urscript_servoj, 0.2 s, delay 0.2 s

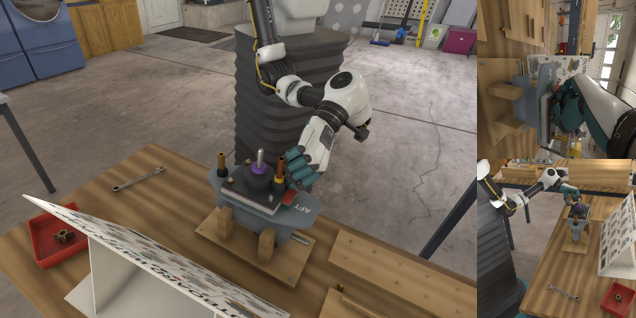R joints 17 -4 83 -57 -81 12, 461 -356 197, -34 -63 -70, 88 -47 0, 2, tips 17 34 106, 19 58 107, 7 44 69, -10 40 62, -21 40 56. Torso joints 450. Base. Camera 781 -631 562, -70 38 -61, 47 88 1
servoj([0.2904, -0.0698, 1.4532, -0.9976, -1.4169, 0.2080])
rq_move(249)
set_thumb([0.017, 0.034, 0.106])
set_index([0.019, 0.058, 0.107])
set_middle([0.007, 0.044, 0.069])
set_ring([-0.010, 0.040, 0.062])
set_little([-0.021, 0.040, 0.056])
set_torso([0.450])
set_base([0.000, 0.000, 0.0000])

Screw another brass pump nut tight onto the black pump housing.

servoj([0.0213, 0.0624, 1.8535, -0.4739, -1.0418, -0.4098])
rq_move(235)
set_thumb([0.017, 0.031, 0.106])
set_index([0.018, 0.063, 0.107])
set_middle([0.007, 0.044, 0.070])
set_ring([-0.010, 0.040, 0.061])
set_little([-0.021, 0.039, 0.057])
